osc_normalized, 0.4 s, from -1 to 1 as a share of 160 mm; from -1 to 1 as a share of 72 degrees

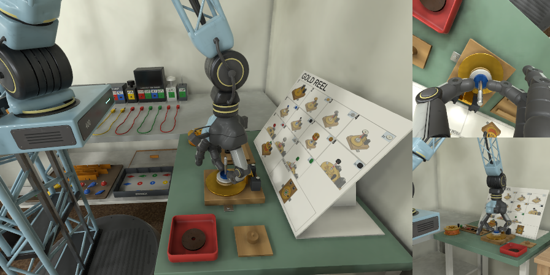R 542 -177 51, 1 0 -100, -41 91 0, 22, tips 0 -25 158, 30 97 176, 0 21 160, -30 95 176. Camera 444 -643 420, 9 88 -47, 99 -12 -4

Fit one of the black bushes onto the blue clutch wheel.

[-0.002, 0.002, 0.251, 0.000, 0.000, 0.000, 0.62, 0.000, -0.011, 0.001, 0.000, 0.107, -0.061, 0.000, 0.021, 0.000, 0.000, 0.110, -0.061]
